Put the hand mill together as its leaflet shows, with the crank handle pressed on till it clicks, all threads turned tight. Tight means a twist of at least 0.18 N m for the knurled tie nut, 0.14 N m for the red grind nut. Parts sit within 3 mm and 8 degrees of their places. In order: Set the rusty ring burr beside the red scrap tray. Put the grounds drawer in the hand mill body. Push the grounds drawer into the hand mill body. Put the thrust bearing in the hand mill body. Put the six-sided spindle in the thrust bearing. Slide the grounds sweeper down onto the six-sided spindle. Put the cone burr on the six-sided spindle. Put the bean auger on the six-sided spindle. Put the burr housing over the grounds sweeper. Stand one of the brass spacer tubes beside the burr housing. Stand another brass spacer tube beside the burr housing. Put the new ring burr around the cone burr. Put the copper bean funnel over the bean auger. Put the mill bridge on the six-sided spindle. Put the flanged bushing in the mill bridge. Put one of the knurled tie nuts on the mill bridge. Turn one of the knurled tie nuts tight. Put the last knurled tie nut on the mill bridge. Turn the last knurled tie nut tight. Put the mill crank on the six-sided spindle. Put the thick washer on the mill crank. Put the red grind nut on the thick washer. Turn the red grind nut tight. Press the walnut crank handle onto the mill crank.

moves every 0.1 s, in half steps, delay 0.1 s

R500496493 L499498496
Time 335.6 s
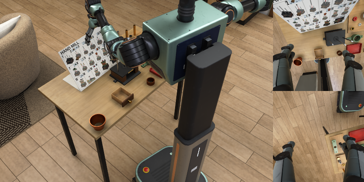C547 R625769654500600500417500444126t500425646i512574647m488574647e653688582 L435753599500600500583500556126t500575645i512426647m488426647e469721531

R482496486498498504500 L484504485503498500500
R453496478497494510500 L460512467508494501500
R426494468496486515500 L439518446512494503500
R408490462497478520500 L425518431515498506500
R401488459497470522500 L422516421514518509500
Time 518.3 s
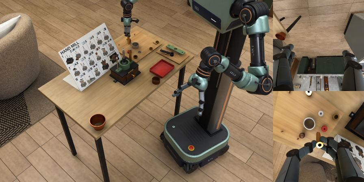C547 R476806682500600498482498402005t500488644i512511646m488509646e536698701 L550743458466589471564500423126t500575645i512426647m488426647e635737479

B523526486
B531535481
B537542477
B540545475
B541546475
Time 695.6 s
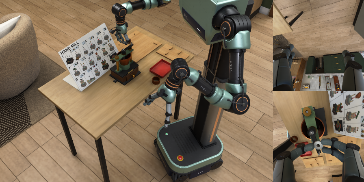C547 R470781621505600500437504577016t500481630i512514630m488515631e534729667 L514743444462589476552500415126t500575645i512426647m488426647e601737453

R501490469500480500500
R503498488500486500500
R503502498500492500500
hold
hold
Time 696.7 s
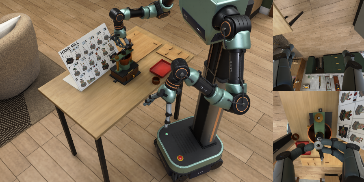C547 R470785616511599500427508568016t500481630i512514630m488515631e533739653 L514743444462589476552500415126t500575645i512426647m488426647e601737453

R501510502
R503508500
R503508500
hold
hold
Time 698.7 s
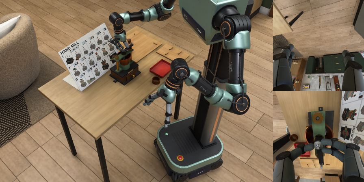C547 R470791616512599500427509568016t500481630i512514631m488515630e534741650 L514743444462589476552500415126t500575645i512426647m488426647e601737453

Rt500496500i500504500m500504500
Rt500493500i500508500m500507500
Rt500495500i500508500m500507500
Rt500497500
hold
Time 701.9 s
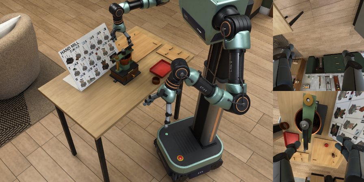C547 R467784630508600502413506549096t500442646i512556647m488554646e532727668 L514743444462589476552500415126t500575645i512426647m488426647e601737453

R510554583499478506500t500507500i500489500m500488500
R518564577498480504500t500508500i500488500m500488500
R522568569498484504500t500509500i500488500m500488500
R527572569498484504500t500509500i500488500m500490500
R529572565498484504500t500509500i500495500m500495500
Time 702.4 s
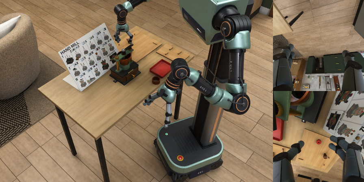C547 R470802654503600502405503530065t500453646i512537647m488534647e537714679 L514743444462589476552500415126t500575645i512426647m488426647e601737453

R530576563500484503500t500509500i500495500m500496500
R528576557500484503500t500511500i500496500m500498500
R526572548500486503500t500501500i500497500m500498500
R522564539500486503500t500504499i500493499m500495499
R512550523500488503500i500499500m500499500
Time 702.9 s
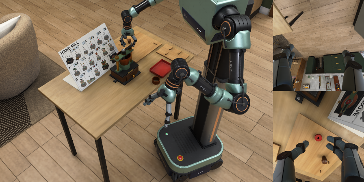C547 R477822670501600500401501516048t500464646i512530647m488529647e543720677 L514743444462589476552500415126t500575645i512426647m488426647e601737453

R508540514500492503500t500506499i500497499m500498500
R504522505501496502500t500502500i500502500m500502500
R503506500t500502500i500499500m500499500
Rt500501500i500502500m500502500
hold
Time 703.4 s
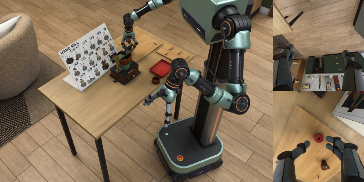C547 R478829672500600500401500511042t500468645i512528646m488528646e544726672 L514743444462589476552500415126t500575645i512426647m488426647e601737453

R503498500
hold
R503500500
R501514502
R500528500
R502532499
R502528499500500500500t500503500i500497500m500497500
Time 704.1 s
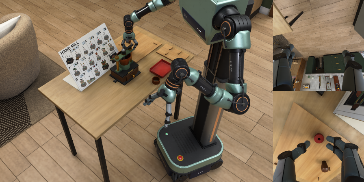C547 R478833673500600500401500511043t500469645i512529646m488529646e544729670 L514743444462589476552500415126t500575645i512426647m488426647e601737453

R502522499t500504500i500496500m500496500
R500516500t500504500i500496500m500496500
R503508500t500504500i500496500m500496500
Rt500504500i500496500m500496500
Rt500504500i500496500m500496500
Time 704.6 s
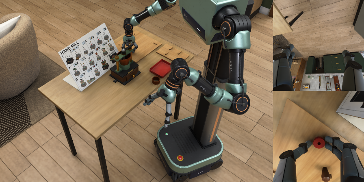C547 R478838672500600500401500511035t500473645i512525646m488525646e542733665 L514743444462589476552500415126t500575645i512426647m488426647e601737453

Rt500504500i500496500m500496500
Rt500504500i500496500m500496500
Rt500504500i500496500m500496500
Rt500499500i500501500m500496500
Rt500502500i500499500m500499500
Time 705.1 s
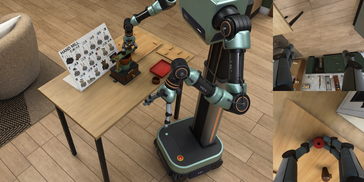C547 R478838672500600500401500511025t500478645i512521647m488520647e542733665 L514743444462589476552500415126t500575645i512426647m488426647e601737453

R500490500t500507498i500495499m500496499
R500478500t500510497i500493498m500495498
R501472502t500508497i500494498
R504474499t500508497i500493498m500494498
R502482499
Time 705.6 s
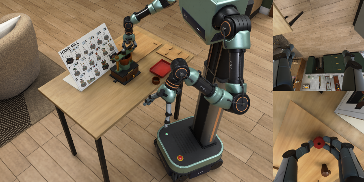C547 R478834673500600500401500511023t500480645i512520646m488519646e543731668 L514743444462589476552500415126t500575645i512426647m488426647e601737453

R503492500
hold
Rm500493498
R502496499t500509497i500492498
R500492497500490500500t500510497m500492498
R502486496500480500500i500491498
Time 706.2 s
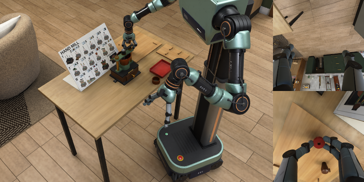C547 R478833672500600500401500510022t500480645i512520647m488519646e543729670 L514743444462589476552500415126t500575645i512426647m488426647e601737453

R501482492500472500500i500491497m500492497
R500478487500466500500
R498478484500462500500t500511496
R496476485500462500500
R496476485500462500500i500491497m500492497
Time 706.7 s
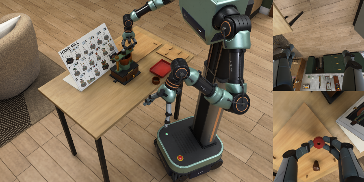C547 R477828669500600500402500481022t500480645i512519646m488518646e544727672 L514743444462589476552500415126t500575645i512426647m488426647e601737453

R497476482499464498500t500512496
R496476481499462498500m500491497
R494474482498462501500
R494474482498462501500
R494474479500462500500
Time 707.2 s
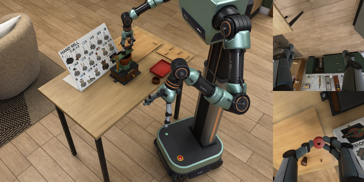C547 R475822665500600500414500448022t500480645i512519646m488518646e544724674 L514743444462589476552500415126t500575645i512426647m488426647e601737453

R493472480500462500500
R493470480500464500500
R492470479500464500500
R492470479500462500500
R493470480500462500500
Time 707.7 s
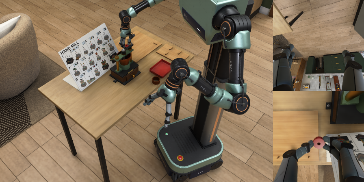C547 R473815660500600500435500424022t500480645i512519646m488518646e542721676 L514743444462589476552500415126t500575645i512426647m488426647e601737453

R494470479500462500500
R496470478500462500500
R495470476498462501500
R496472478500462500500
R496472478500462500500
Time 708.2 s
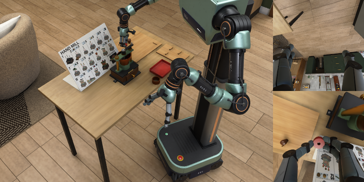C547 R471807654500600500468500405022t500480645i512519646m488518646e541718678 L514743444462589476552500415126t500575645i512426647m488426647e601737453

R496472478500462500500
R498472477500464500500
R498472477500464500500
R498472477500462500500
R499472476498462501500
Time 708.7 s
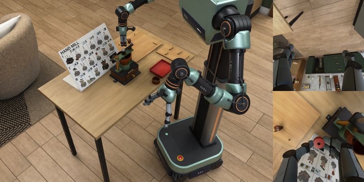C547 R469800648500600500503500400022t500480645i512519646m488518646e539717678 L514743444462589476552500415126t500575645i512426647m488426647e601737453

R500474477500464500500
R500476477500464500500
R501474474500462500500
R502474476500462500500
R502474476500462500500
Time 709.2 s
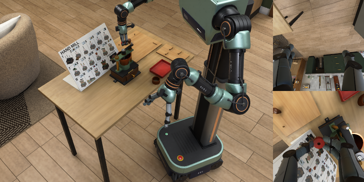C547 R469794641500600500537500407022t500480645i512519646m488518646e537716678 L514743444462589476552500415126t500575645i512426647m488426647e601737453

R502474476499462498500
R502474476499462498500
R502476476500464500500
R502476476500462500500
R505476476500462500500
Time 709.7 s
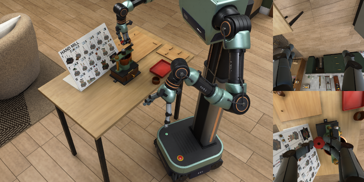C547 R469788635500600500567500426022t500480645i512519646m488518646e536718677 L514743444462589476552500415126t500575645i512426647m488426647e601737453

R503476478500462500500
R502476476500462500500
R502478476498464501500
R503478478498464501500
R505478476500462500500
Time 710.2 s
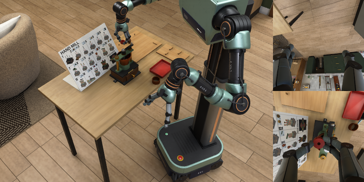C547 R469782629500600500589500454022t500480645i512519646m488518646e534720674 L514743444462589476552500415126t500575645i512426647m488426647e601737453

R505478476500462500500
R503478478500462500500
R503478478500462500500
R503480478500462500500
R504482479500464500500
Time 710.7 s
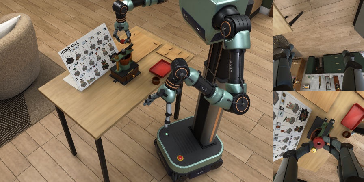C547 R469776622500600500599500487022t500480645i512519646m488518646e533725670 L514743444462589476552500415126t500575645i512426647m488426647e601737453

R504482479500462500500
R503482480500462500500
R504484482500464500500
R504488485500468500500
R504492489500472500500
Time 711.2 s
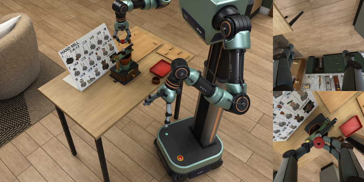C547 R470772617501600500598499521022t500480645i512519646m488518646e532730664 L514743444462589476552500415126t500575645i512426647m488426647e601737453

R504496492500478500500
R503498498500484500500
hold
R501500502500496500500
hold
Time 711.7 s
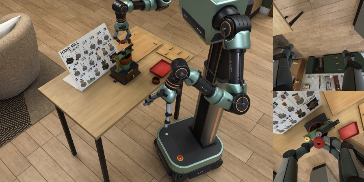C547 R470772616501600500593499536022t500480645i512519646m488518646e531732662 L514743444462589476552500415126t500575645i512426647m488426647e601737453

hold
R503516500500502503500
R503536500
R504542502
R502538503
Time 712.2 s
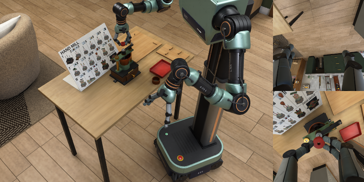C547 R470777616500600500593500536022t500480645i512519646m488518646e533734661 L514743444462589476552500415126t500575645i512426647m488426647e601737453

R501528502
R503518500
R503512500501500502500
R503510500
R503508500
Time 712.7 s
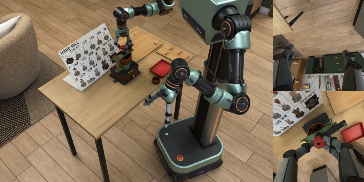C547 R470784616499600500593500536022t500480645i512519646m488518646e537737658 L514743444462589476552500415126t500575645i512426647m488426647e601737453

R503508500
hold
hold
hold
R501498502500548500500
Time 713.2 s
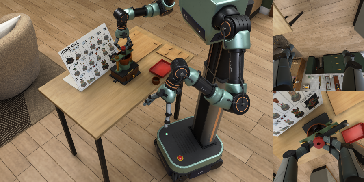C547 R470785616499600500593501536022t500480645i512519646m488518646e537738657 L514743444462589476552500415126t500575645i512426647m488426647e601737453

R501498502500596500500
R503498500500614500500
R503498500500614500500
R503498500500618500500
R504498502500616500500
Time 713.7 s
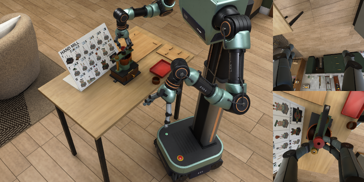C547 R470785616500600501588500452022t500480645i512519646m488518646e537738657 L514743444462589476552500415126t500575645i512426647m488426647e601737453

R504498502500616500500
R503498500500616500500
R503498500501614502500
R503498500501614502500
R503498500500618500500
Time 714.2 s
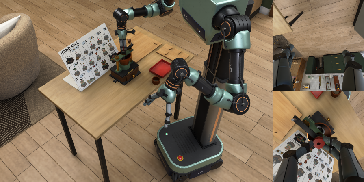C547 R470785616500600501501501400022t500480645i512519646m488518646e537738657 L514743444462589476552500415126t500575645i512426647m488426647e601737453

R503498500500618500500
R503498500500614500500
R504498499500614500500
R503498500500618500500
R503498500500616500500
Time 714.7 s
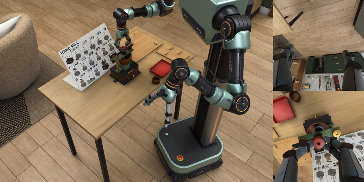C547 R470785616501600500413501451022t500480645i512519646m488518646e537738657 L514743444462589476552500415126t500575645i512426647m488426647e601737453

R502498499500618500500
R502498499500618500500
R502496499500618500500
R502496499501616502500
R502498499501616502500
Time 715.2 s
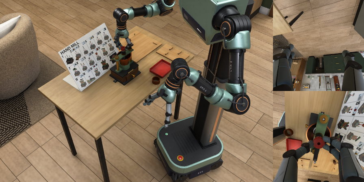C547 R470785616501600499415501553022t500480645i512519646m488518646e537738657 L514743444462589476552500415126t500575645i512426647m488426647e601737453

R502498499500618500500
R501496502500614500500
R501496502500616500500
R501498502500616500500t500511496i500492498m500493498
R501498502500618500500t500505498i500497499m500497499
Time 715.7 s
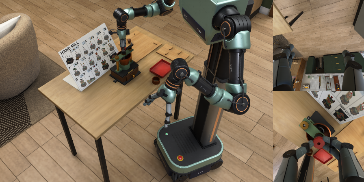C547 R470785616500600499506501600022t500480645i512519646m488518646e537738657 L514743444462589476552500415126t500575645i512426647m488426647e601737453

R501496502501614502500t500499500i500501500m500501500
R503496500501550502500t500498500i500502500m500502500
R503498500500456500500t500497500i500503500m500503500
R503498500500400500500t500496500i500504500m500504500
R503498500500386500500t500496500i500505500m500506500
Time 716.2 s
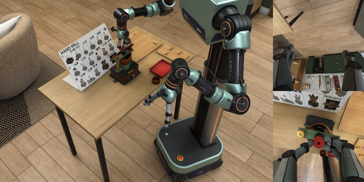C547 R470785616500600500536500593028t500477645i512522647m488521646e537738657 L514743444462589476552500415126t500575645i512426647m488426647e601737453

R503498500500386500500t500497500
R503498500500384500500t500498500
R503498500500384500500
R503498500500384500500
R503500500500382500500
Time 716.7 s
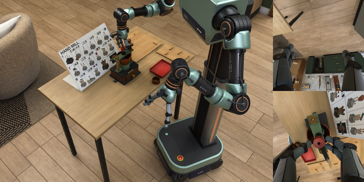C547 R470785616500600500436500577037t500473645i512526647m488526646e537738657 L514743444462589476552500415126t500575645i512426647m488426647e601737453

R501500502500386500500
R501498502500384500500
R504498502500384500500
R504498502500384500500
R501498502500384500500
